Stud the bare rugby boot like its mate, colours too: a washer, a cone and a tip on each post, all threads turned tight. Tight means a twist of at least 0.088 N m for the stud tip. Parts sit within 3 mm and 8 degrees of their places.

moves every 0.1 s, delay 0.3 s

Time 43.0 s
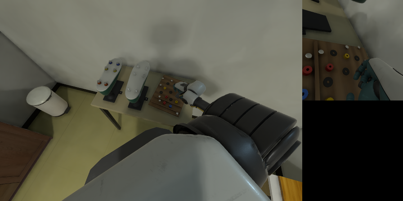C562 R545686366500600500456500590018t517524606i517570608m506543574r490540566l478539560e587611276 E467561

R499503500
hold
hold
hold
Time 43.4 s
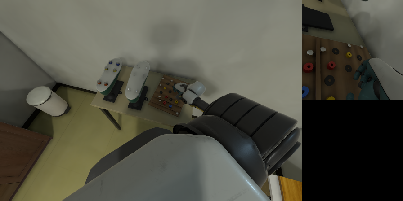C562 R544689367499600500454500589018t517524606i517570608m506543574r490540566l478539560e585612277 E467561

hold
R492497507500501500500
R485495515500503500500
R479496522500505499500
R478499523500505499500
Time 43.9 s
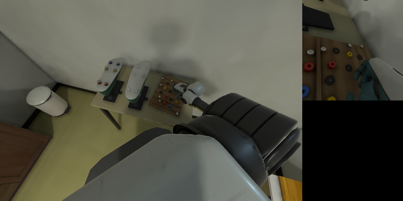C562 R543689369499600500454500589018t517524607i517570608m506543574r490540566l478539560e584613277 E467561

R480502520500505500500
R486502514500505500500
R492501507
hold
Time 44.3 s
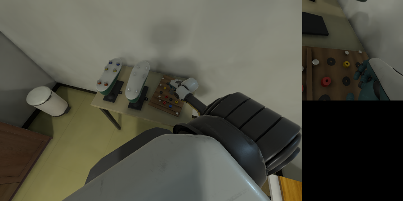C562 R536689377500600500461500592018t517524606i517570608m506543574r490540566l478539560e574619282 E467561

R499499500
hold
hold
R500505500
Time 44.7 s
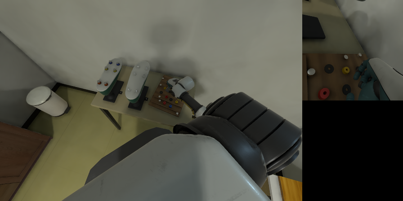C562 R534689378500600500462500593018t517524606i517570608m506543574r490540566l478539560e570621283 E467561

R500511500
R500513500
R499511499
R499508499
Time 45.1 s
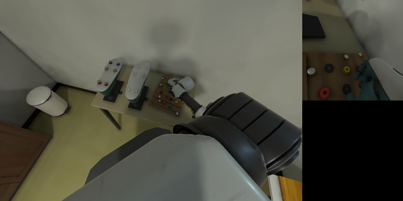C562 R535692378500600500462500593018t517524606i517570608m506543574r490540566l478539560e569622283 E467561

R499506500
hold
hold
hold
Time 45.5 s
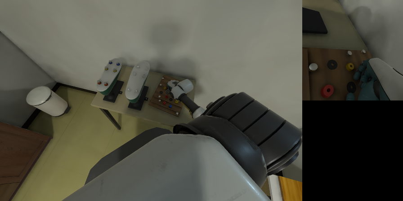C562 R534696378500600500462500593017t517524606i517569607m506543574r490540566l478539560e566623283 E467561

Rt501505500i500496501
R500500499
Ri500496501
Rt500502500i500496500
Rt500502500i500495500
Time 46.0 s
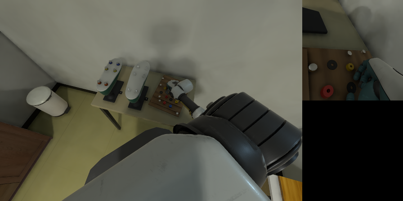C562 R534695379500600500462500593013t517527606i517567607m506543574r490540566l478539560e566623283 E467561

Rt500502500
Rt500499500i500499500
Rt500501499i500498499m500500498r500500498l501500498
Rt500502499i500497499m500500497r500500497
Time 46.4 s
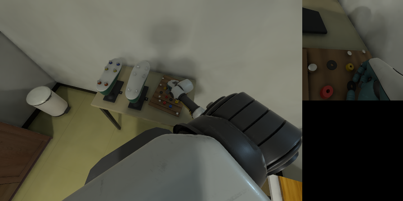C562 R535695378500600500462500593009t517529607i518563608m506543574r490540566l478539560e566623283 E467561

Rt501504499i501496499m500500497r500500497l501500497
Rm500500497r500500497
Rm500500497r500500497l500500498
Rm500500497r500500497l500500498
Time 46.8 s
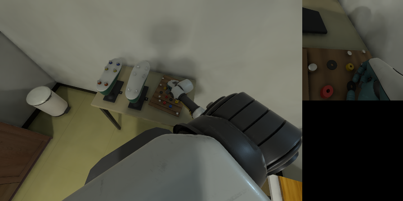C562 R535695378500600500462500593009t517529606i518563607m506543572r490540564l479539558e566623283 E467561

Rm500500497r500500497l500500498
hold
R499496499t500503498m500500497r500501498l500501498
R498489499
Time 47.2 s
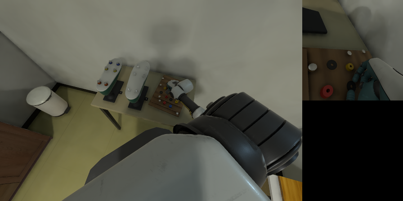C562 R535695378500600500462500593009t518529607i518564608m506543568r490540560l479539555e566623283 E467561

R495476501
R489462504m500501499r500501499l500501499
R482453507t500501499i500496498m500501500r500502499
R476449509m500501501r500501501l500500501
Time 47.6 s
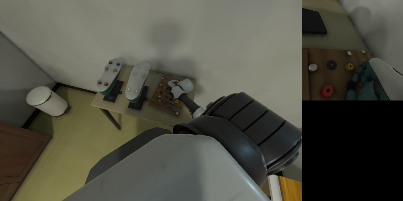C562 R534692378500600500462500593009t518530606i518564608m506543565r490541558l478540553e568622283 E467561

R472446511m500500502
R471446511500500500500i501497499m500500502
R471447512m500500502r500500501l501499501
R470447512
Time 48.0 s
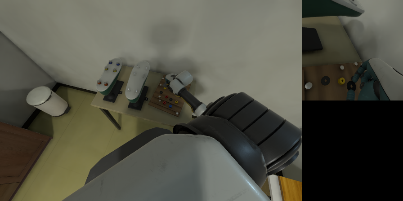C562 R526672382500600500463500593009t518529606i518564608m506544566r490542559l478541553e569620287 E467561

R467448513
R464453514
R458463516
R453476519
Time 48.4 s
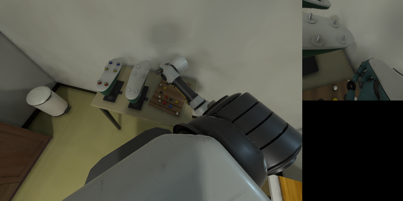C562 R514652387500600500463500593009t518529606i518564608m506544568r490542560l479540554e561621295 E467561

R454490518
R463501513
R477506507
R491503503
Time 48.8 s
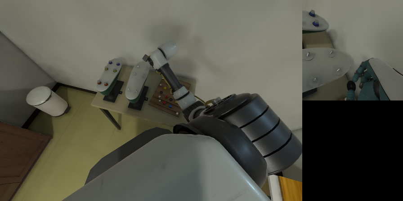C562 R499642393499600500462500593009t518529606i518564608m506544568r490542560l479540554e537622304 E467561

hold
hold
hold
hold
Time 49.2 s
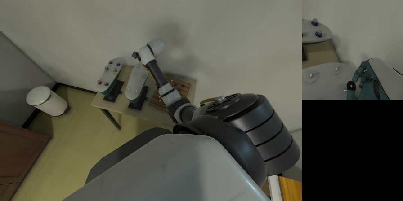C562 R491643396500600500462500593009t518529606i518564608m506544568r490542560l479540554e530621305 E467561

hold
R500498498
R501498497
hold
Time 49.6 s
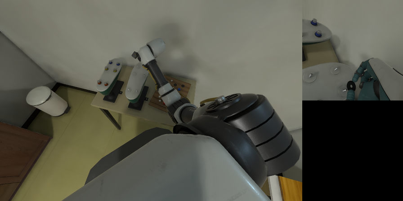C562 R491643396500600500462500593009t518529606i518564608m506544568r490542560l479540554e530621304 E467561

hold
hold
R500504499
R501509499
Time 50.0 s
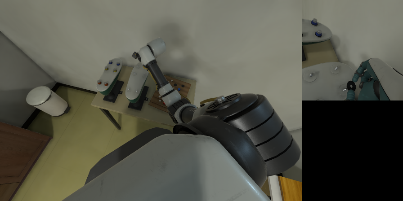C562 R492643396500600500462500593009t518529606i518564608m506544568r490542560l479540554e530622304 E467561

R501512499
R500509499
R500507498
R499504498
R499502499
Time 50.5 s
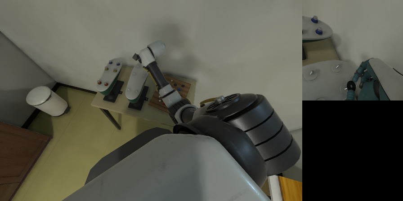C562 R492648396500600500462500593009t518529606i518564608m506544568r490542560l479540554e531622303 E467561

R499501499
R500503499
R500505499
R500506499
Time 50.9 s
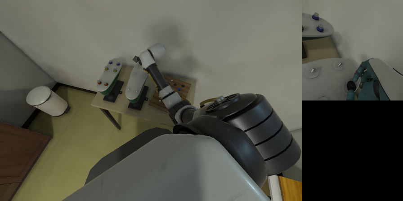C562 R492650396500600500462500593009t518529606i518564608m506544568r490542560l479540554e531622302 E467561

R499505499
R499503498
hold
hold
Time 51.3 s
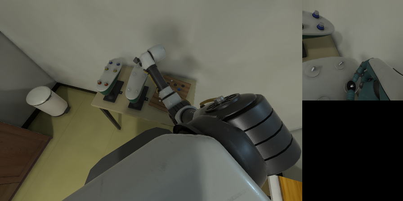C562 R492652396500600500462500593009t518529606i518564608m506544568r490542560l479540554e531623302 E467561

Rt500501500
Rt500501500i500499500
Rt500499500i500501500
Rt500497500i500504500
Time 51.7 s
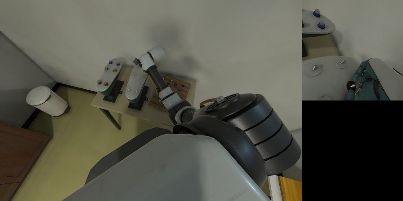C562 R492653396500600500463500593009t518529607i518564608m506544568r490542560l479540554e531623302 E467561

Rt499494500i499506500
Ri499505500m500500503r500500502l500500502
Rt499498500m500499505r500498503l500499502
Rm500499505r500498503l500499503
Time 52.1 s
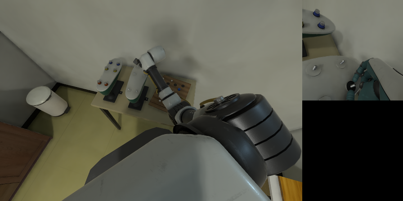C562 R492653396500600500462500593014t518526607i518567608m506544568r490542560l479540554e531623302 E467561

R500496499r500499503
R502486497m500500502l500500502
R507477494r500500502
R519482484500501500500l500500502
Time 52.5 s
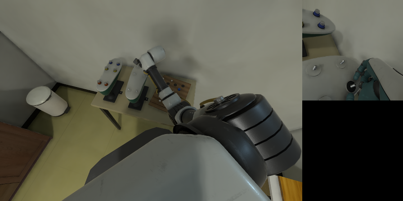C562 R492653396500600500462500593017t517524607i517570608m506543573r491540563l479539558e531623302 E467561

R531496476500502500500r499500501
R533517473500502500500
R530533476500502500500
R523544480
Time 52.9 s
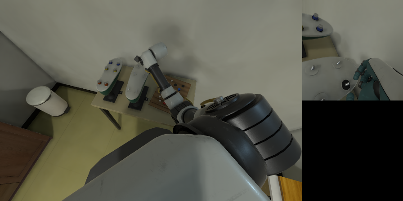C562 R497647392500600500463500593017t517524607i517570608m506543574r491540565l478539559e540624299 E467561

R520547484500502500500
R518549485
R518549486500502499500
R516548486
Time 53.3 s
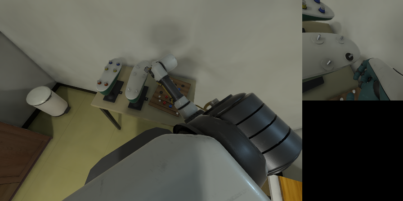C562 R508661384499600500465500594017t517524607i517570608m506543574r490540566l478539560e551626289 E467561

R515545487500502500500
R511538490
R507529494
R502516497501501500500
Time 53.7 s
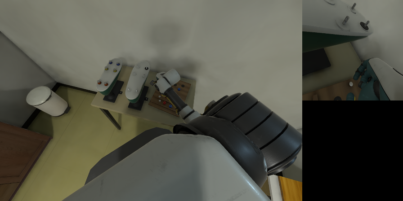C562 R516683378500600500468500595017t517524607i517570608m506543574r490540566l478539560e555627281 E467561

R500505499
hold
hold
hold
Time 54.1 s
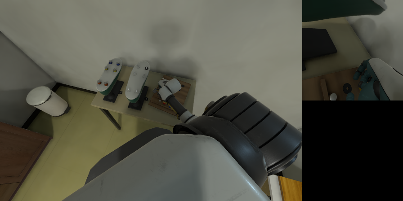C562 R518691376500600500469500595017t517524607i517570608m506543574r490540566l478539560e554628279 E467561

hold
R499498501
hold
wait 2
R499503499
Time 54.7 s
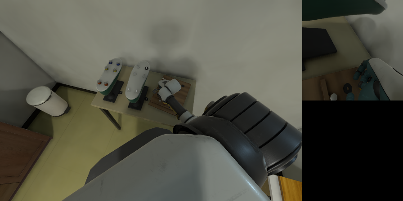C562 R518691376500600501469499595017t517524607i517570608m506543574r490540566l478539560e554628280 E467561

R499507499
R499509499
R499507500
R500506500
R500504500
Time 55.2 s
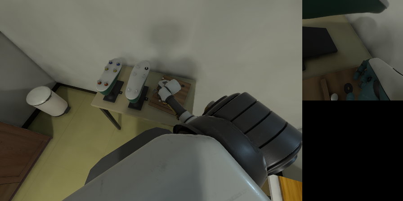C562 R518693376500600500469500595017t517524607i517570608m506543574r490540566l478539560e553628280 E467561

hold
hold
Rt501505500i500495500
R499500499
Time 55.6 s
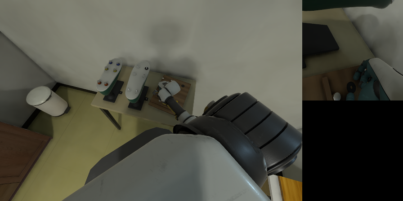C562 R518695377500600501469499595017t517524607i517569608m506543574r490540566l478539560e552628280 E467561

hold
Rt500502500i500495500
hold
Rt500502500i500495500
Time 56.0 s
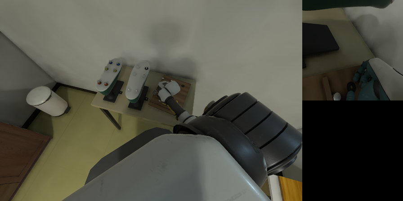C562 R518695377500600501469499595010t517528607i518565607m506543574r490540566l478539560e552628280 E467561

Rt500500499i500499499l501500499
Rt500503498i500497498m500500497r500501498l501500497
Rr500500497
Ri501496499m500500497l501500497
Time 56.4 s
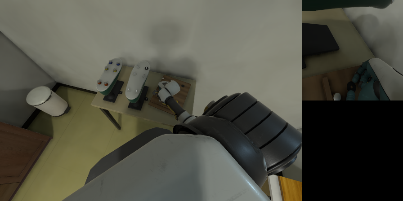C562 R518695377500600501469499595009t517528607i518563608m506543574r490540566l479539560e552628280 E467561

Ri501495499m500500497r500500497l501500497
Rm500500497r500500497
Rm500500497l500500498
Rt500503498m500500497r500501497l500501498
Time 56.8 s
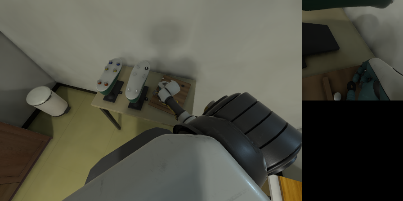C562 R518695377500600501469499595009t517529607i518563608m506543570r490540562l479539555e552628280 E467561

R499497499
R499490499500499500500m500501498
R498480500500498500500m500501498r500501499l500501499
R494468501500496500500
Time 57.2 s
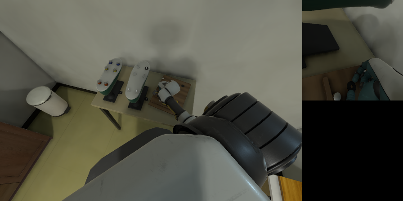C562 R518695376500600500469499595009t517529606i518563608m506543566r490541559l479540553e552628280 E467561

R490459501500496500500
R485452502500495500500
R483449502500496499500
R480447503500495500500
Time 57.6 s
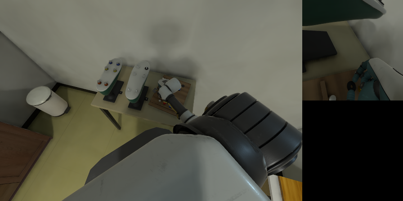C562 R515682377500600501465499594009t517530606i518564609m506544564r490541558l478541552e555627280 E467561

R480448502499496500500
R480449502499496500500
R479448503500496500500
R476450503500495500500
